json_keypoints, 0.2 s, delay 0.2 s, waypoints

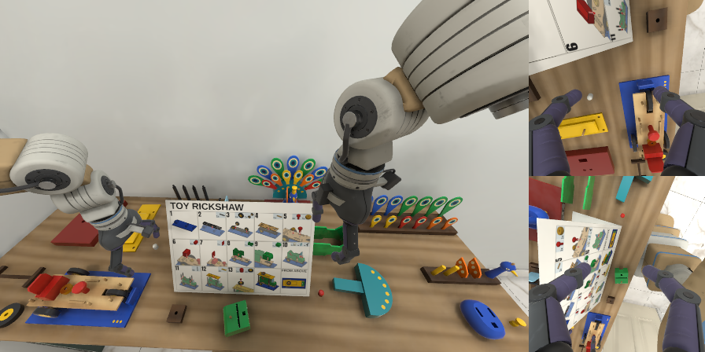R 268 -150 1095, 0 0 -100, -100 -8 0, 64, tips 0 -41 146, 0 40 147. L 369 288 930, 0 0 -100, -96 28 0, 89, tips 0 54 146, 0 -52 147. Base. Head -7 41. Camera 104 -10 1401, 75 -9 -66, -12 -99 0
{"right": {"points": [268.8, -150.0, 1215.5, 310.4, -146.0, 1095.4, 226.4, -153.0, 1095.6], "thumb": [0.0, -40.6, 146.0], "index": [0.0, 40.3, 146.6]}, "left": {"points": [369.0, 288.3, 1049.8, 316.1, 303.3, 929.9, 421.2, 272.8, 929.7], "thumb": [0.0, 53.7, 145.7], "index": [0.0, -52.4, 146.6]}, "base": [0.0, 0.0, 0.000], "head": [-0.124, 0.714]}

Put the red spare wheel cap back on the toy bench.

{"right": {"points": [267.9, -150.0, 1215.7, 310.5, -145.8, 1095.7, 225.2, -152.5, 1095.7], "thumb": [0.0, -41.2, 146.1], "index": [0.0, 40.4, 146.7]}, "left": {"points": [368.6, 288.6, 1049.9, 315.8, 304.2, 930.0, 420.6, 272.6, 929.8], "thumb": [0.0, 53.9, 145.7], "index": [0.0, -52.6, 146.6]}, "base": [0.0, -1.1, -0.002]}
